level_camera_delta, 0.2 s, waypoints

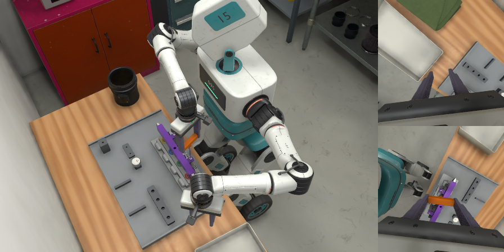R -57 1220 798, 0 100 0, -65 0 -76, 79. L -12 1256 499, 0 100 0, -97 0 24, 50. Base. Camera 1464, -4 81 58, 100 5 0

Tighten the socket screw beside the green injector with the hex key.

R500492500501481500490 L500500500 B500500500
